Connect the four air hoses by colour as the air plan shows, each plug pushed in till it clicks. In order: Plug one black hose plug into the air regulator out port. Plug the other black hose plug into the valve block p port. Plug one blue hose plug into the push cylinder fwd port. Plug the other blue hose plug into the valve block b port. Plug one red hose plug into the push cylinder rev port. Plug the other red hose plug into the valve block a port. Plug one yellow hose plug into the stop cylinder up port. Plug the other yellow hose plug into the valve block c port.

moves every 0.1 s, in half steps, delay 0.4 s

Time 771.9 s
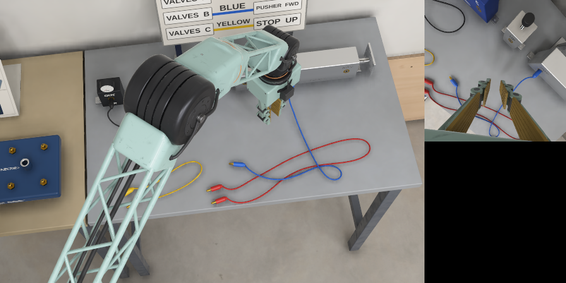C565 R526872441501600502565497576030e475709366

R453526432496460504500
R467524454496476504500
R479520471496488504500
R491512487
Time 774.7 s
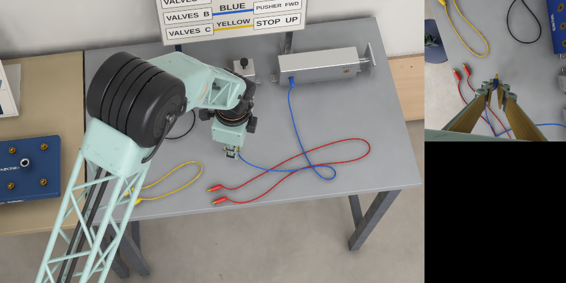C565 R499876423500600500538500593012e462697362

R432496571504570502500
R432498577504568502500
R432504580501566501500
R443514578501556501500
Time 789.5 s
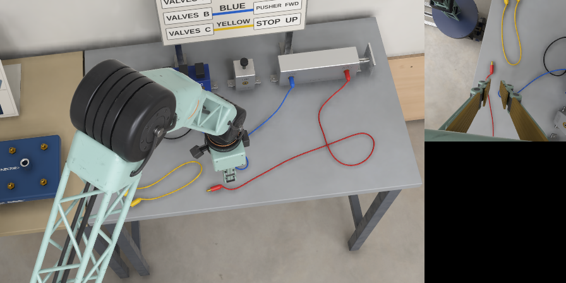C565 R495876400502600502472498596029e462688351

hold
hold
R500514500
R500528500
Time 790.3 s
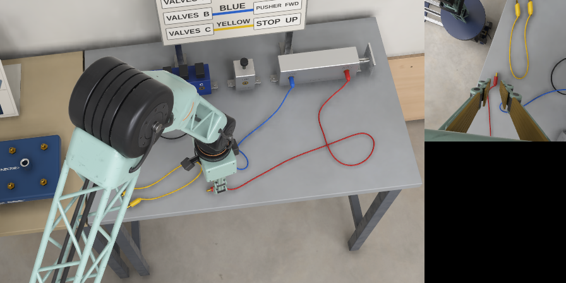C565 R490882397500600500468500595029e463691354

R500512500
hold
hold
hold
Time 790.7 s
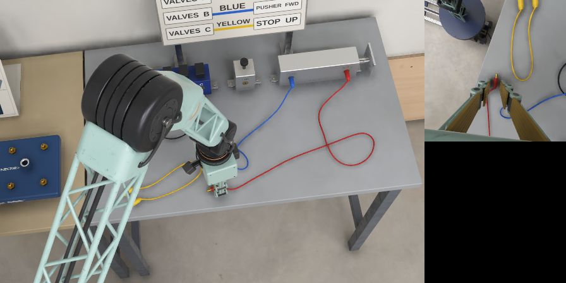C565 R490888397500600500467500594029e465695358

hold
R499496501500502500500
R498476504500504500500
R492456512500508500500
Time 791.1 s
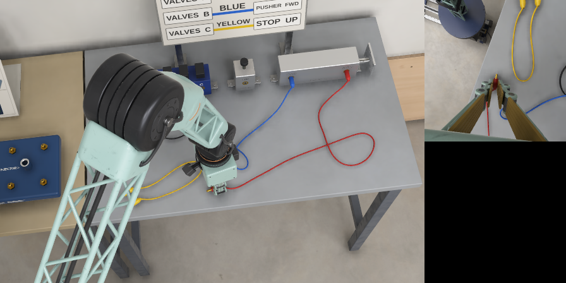C565 R490888397500600500467500594012e465695358

R478440536499530501500
R464442565499552501500
R455456581499566501500
R452476584500570500500
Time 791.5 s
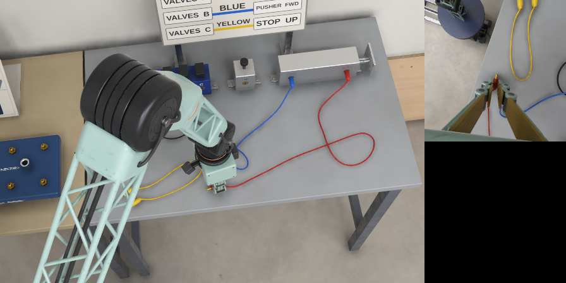C565 R490884398500600501470500595012e463692356

R452490581501572501500
R452496581501572501500
R453498580503574500500
R455498578504574502500
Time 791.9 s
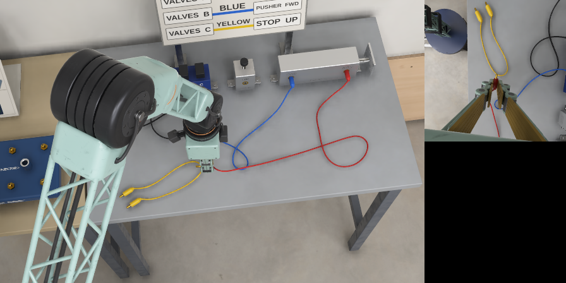C565 R481875412501600499512501599012e453689358

R455496578504574502500
R453498580504574502500
R450502585503574500500
R451504592503574500500
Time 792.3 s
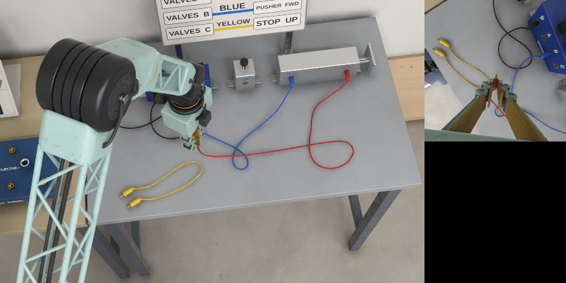C565 R472874429501600499561501579012e445693366

R455510591503566500500
R463520582503552500500
R477524564504534502500
R489524545504516502500
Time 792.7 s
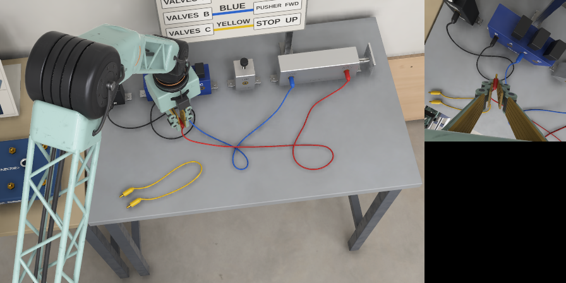C565 R462873446501600499593500537012e438699374

R497518524
R500510508
R501502501
hold
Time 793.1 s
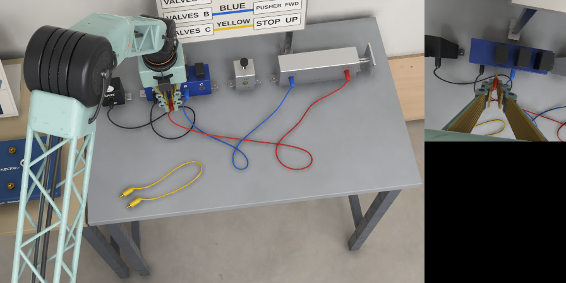C565 R456878460500600498599500511012e435707383

hold
R500500506
R499500511
R499500517
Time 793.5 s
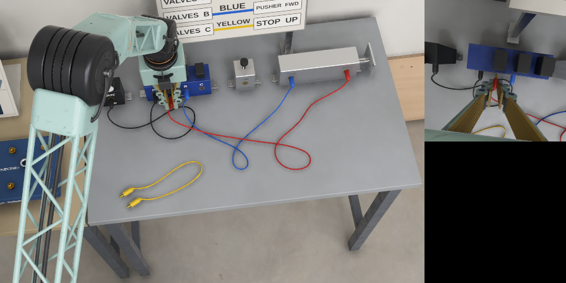C565 R456879461500600500599500511012e435708383

R499500520
R497500521
R497500524
R497500524
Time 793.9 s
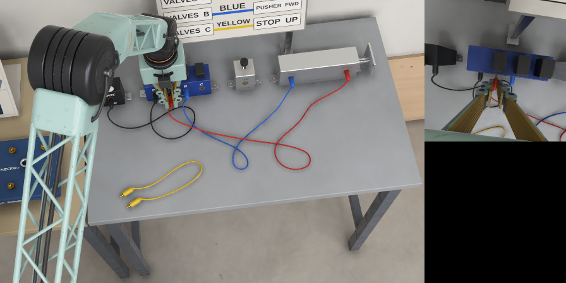C565 R456879463500600499599500511012e435709384

R497500521
R498500518
hold
R500500503
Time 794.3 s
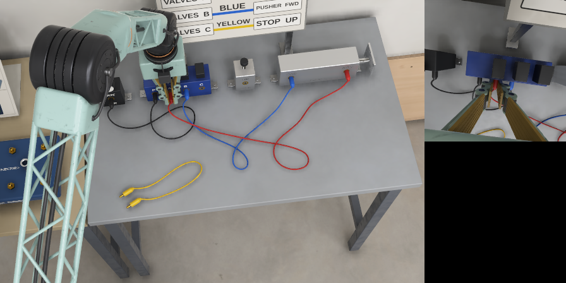C565 R456879465500600498599500511012e435711386

R500500494
R500498494503500500500
hold
R499498496
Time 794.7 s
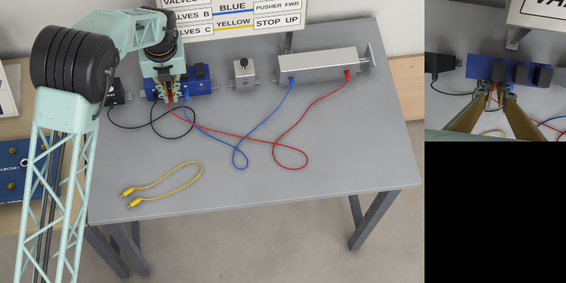C565 R456879466500600499599500511012e435711386

hold
R499498496500500500518
R499498499
R500498500
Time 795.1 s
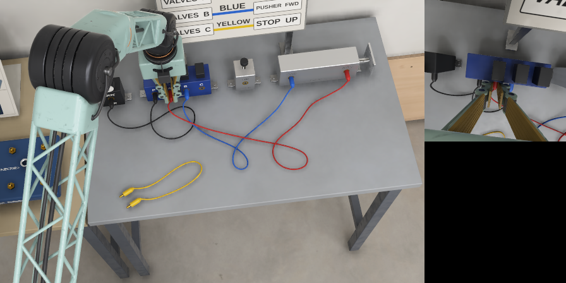C565 R456879466500600500599500511012e435710386

hold
hold
R499498499
R500492497
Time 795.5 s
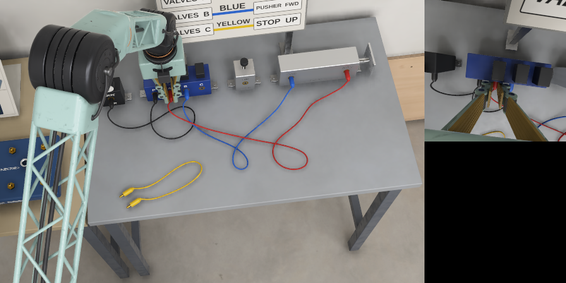C565 R456879466500600500599500511024e435710386

R500476492
R500462479500496500500
R492464446500478500500
R483476413500456500500
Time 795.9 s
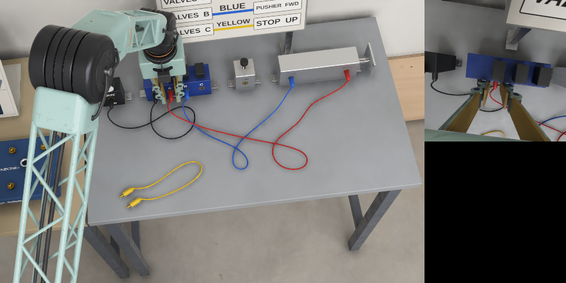C565 R456878466500600500599500511030e435710385

R473492395499436501500
R469496396497426500500
R468502405497424500500
R469502409497422500500
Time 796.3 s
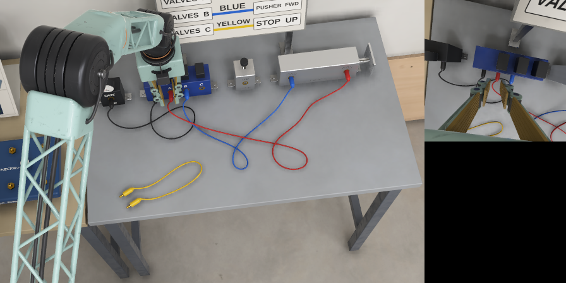C565 R454872456500600501597499526030e433701378

R472504412496422501500
R472502415494422500500
R470502416494422500500
R470502416496422501500
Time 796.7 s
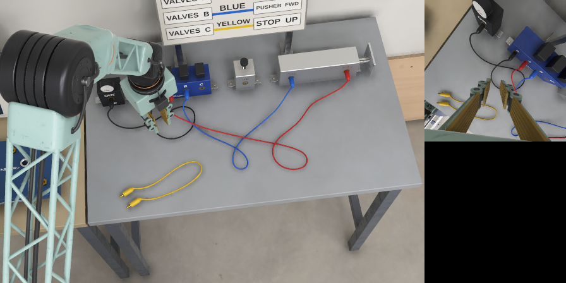C565 R448872436501600502570498572030e430691368

R470504416496424501500
R471506413496424501500
R469510409496424501500
R470514406497426500500
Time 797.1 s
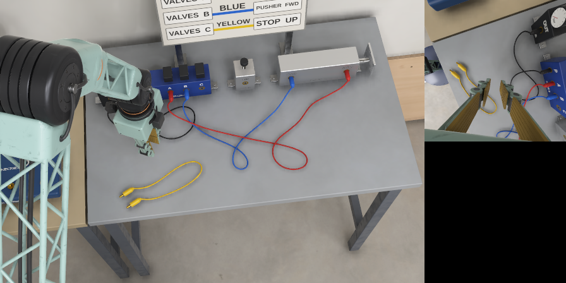C565 R442873418501600502520498598030e428684362

R471518413497438500500
R474524426496452501500
R483524448496470501500
R491520466496482501500
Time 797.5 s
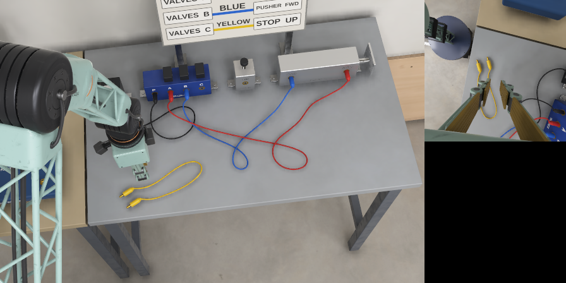C565 R436874400500600502467499594030e426680356

R495512483
hold
hold
hold
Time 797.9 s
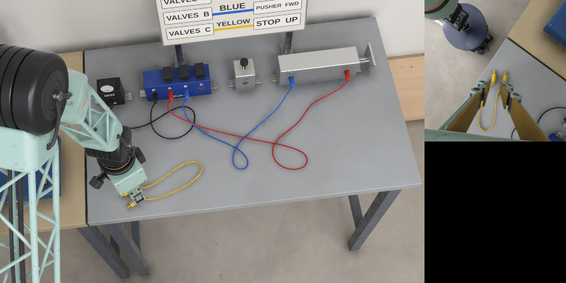C565 R432879388500600501444499583030e425680357

R501514501500500500500
R501526501
R501536501500498500500
R500534500
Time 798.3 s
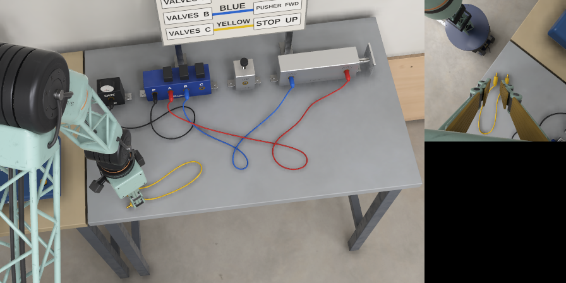C565 R432879387500600500443500582030e425681358

R499528501
R499520501500500500470
R500510500
hold
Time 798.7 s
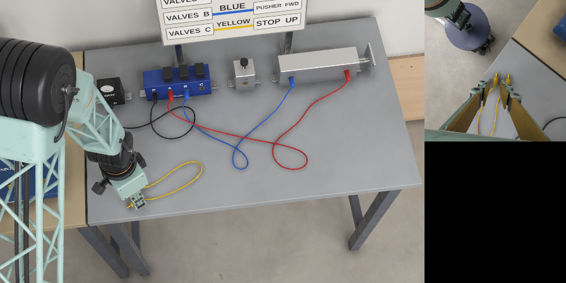C565 R433886387500600500442500582030e427686363

hold
hold
hold
R500496500
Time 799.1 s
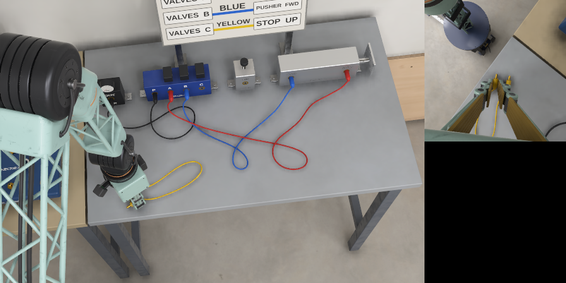C565 R432888388500600499442500582013e427688366

R503476503500502500500
R511454509500508500500
R535440530500522500500
R561442553500538500500
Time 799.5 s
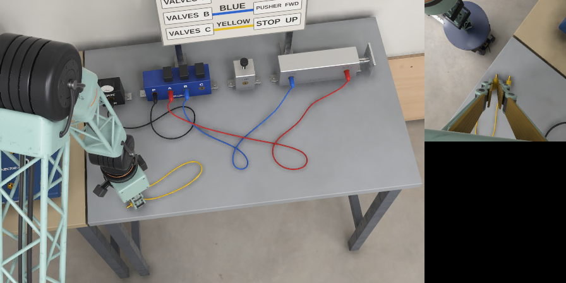C565 R432888388500600500442500582012e427688366

R582460574499552501500
R593478583500560500500
R600494588500568497500
R600496588502572496500
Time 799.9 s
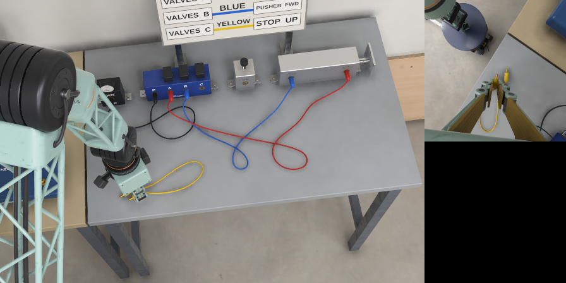C565 R439878393500600500455500589012e429681357

R600498588502576496500
R603498588502578496500
R602500586503580495500
R600498588503580495500
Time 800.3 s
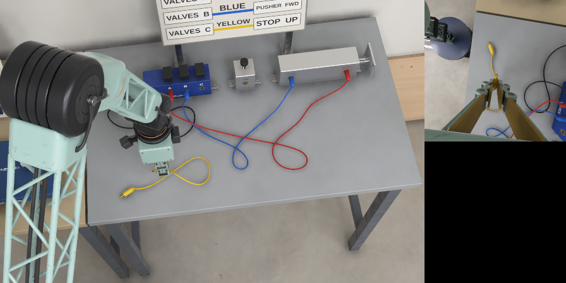C565 R458874410498600498500502600012e440686359

R599500586504578496500
R600500588504576496500
R600500588504574496500
R600500588503570495500
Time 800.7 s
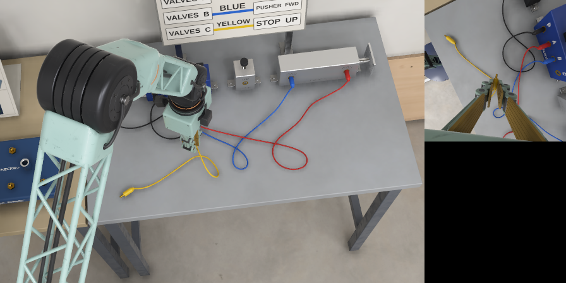C565 R478873428499600498554502584012e450694365

R596504589502564496500
R587510588504556496500
R568518582504546496500
R544526570504534496500
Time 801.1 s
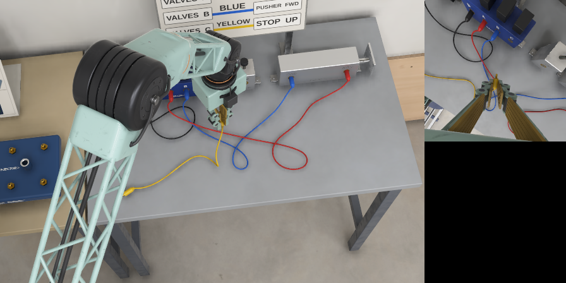C565 R498873446498600498589502546012e460706372

R523528555504518496500
R507526537504506496500
R498516518
hold
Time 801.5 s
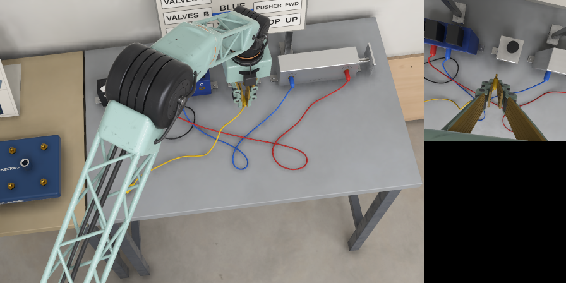C565 R512875462498600498599502513012e468721380

hold
hold
R500500506
R499500511
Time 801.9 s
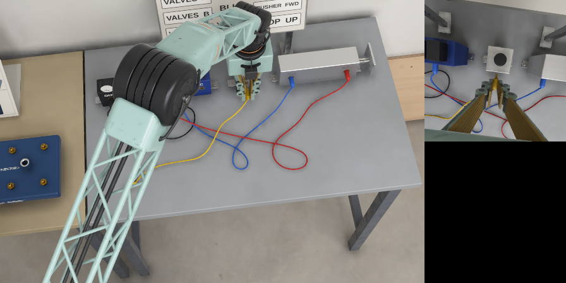C565 R513879467500600500599500511012e468725383

R498500518
R497502521
R497502521
R499500523
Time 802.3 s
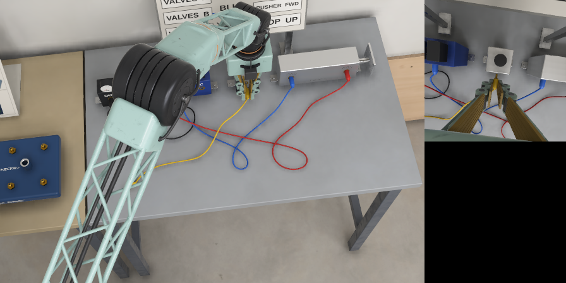C565 R513879468500600500599500511012e468725384

R499500523
R499500523
hold
R499500511
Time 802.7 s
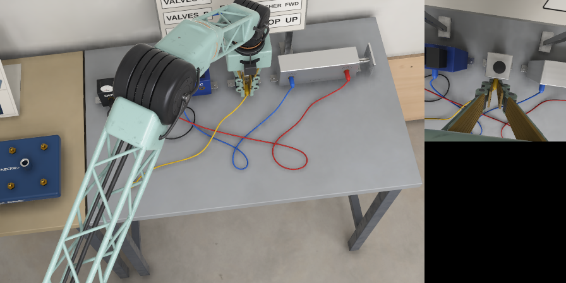C565 R513879471500600499599500511012e468728386

R501500501
R502500496
R500498494
hold
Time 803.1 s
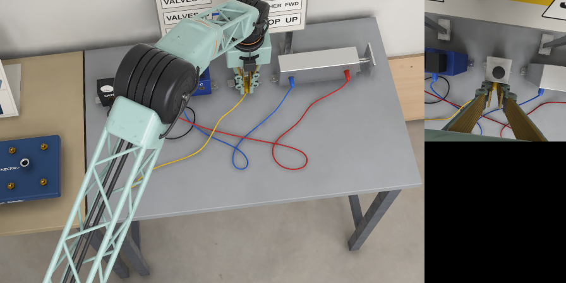C565 R513879473500600499599500511012e468729387

R499498496
hold
R499498496500500500518
R499498499
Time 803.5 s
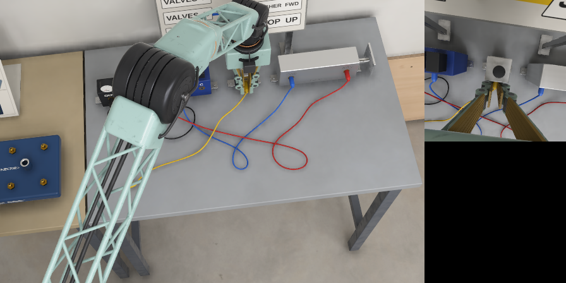C565 R513879473500600500599500511012e467728386

R500498500
hold
hold
R500498497
R500492497
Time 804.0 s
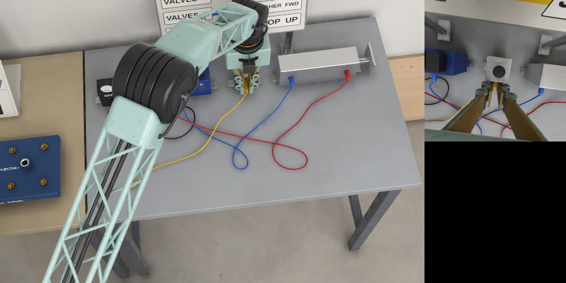C565 R512879473500600500599500510016e467728386

R500476492
R497464481500498500500
R477464456500486500500
R450476432499472501500
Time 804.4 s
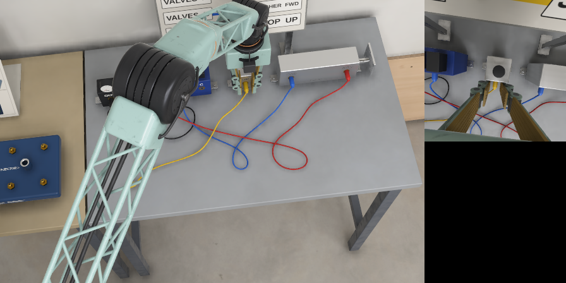C565 R513879472500600500599500511030e467727385

R424488421499458501500
R409496420499448501500
R401500422497440500500
R399502424496434501500
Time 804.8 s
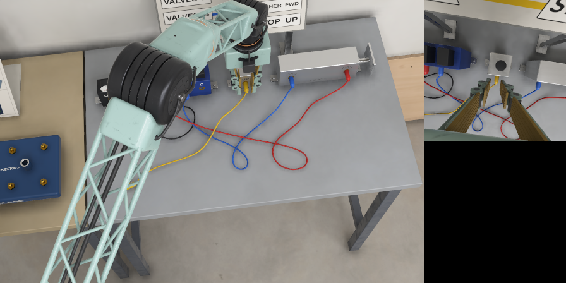C565 R510873466500600501599500517030e464717380

R399502424496430501500
R401502422496428501500
R398502422496426501500
R399502424494426503500
